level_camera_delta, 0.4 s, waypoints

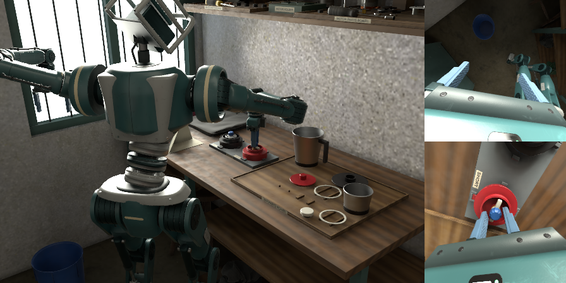R 164 699 1700, -1 100 0, 34 0 94, 33. L -644 494 1608, -1 100 -1, 100 0 -7, 110. Base. Camera 779, -1 38 93, 100 3 0

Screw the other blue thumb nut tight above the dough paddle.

R500500500500398500499 B500500500
